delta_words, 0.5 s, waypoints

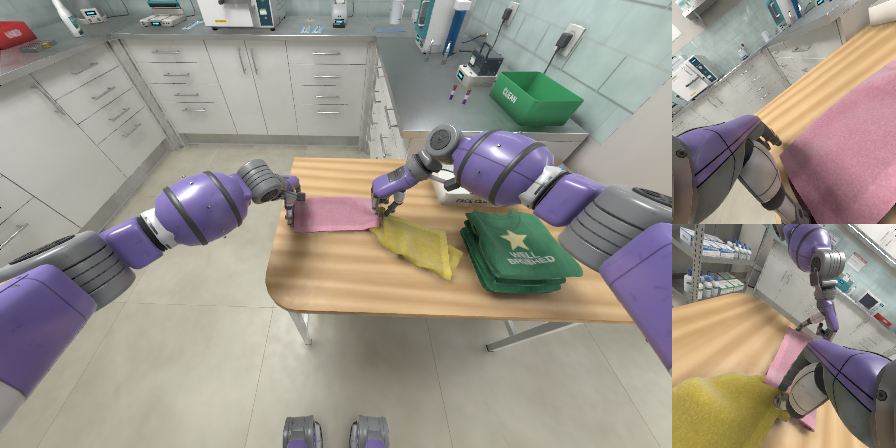R 127 458 401, 0 100 0, -100 0 -1, 0, tips 15 37 123, 16 55 124, 7 45 63, -10 43 56. L -124 491 458, 1 100 5, -13 5 -99, 70, tips 16 12 122, 15 -103 125, 7 -43 74, -10 -40 66. Base. Head 0 52. Camera 1309, 0 78 62, 100 0 0

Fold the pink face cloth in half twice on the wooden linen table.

R right 0t501509497i502492497m500499501r500500500 L right 0 close 5t500495501i500499500m500500500r500500500 B500500500
